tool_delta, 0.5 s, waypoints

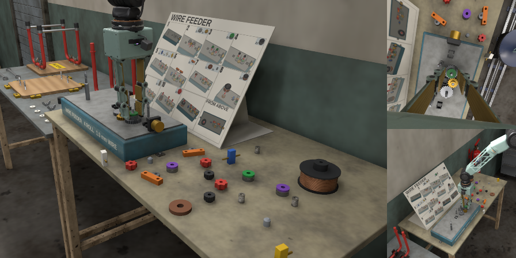R -183 377 1070, 0 100 0, -73 0 -68, 41. Base. Camera 1308, 0 38 92, 100 -1 0

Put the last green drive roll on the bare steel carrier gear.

R525502428500500502500
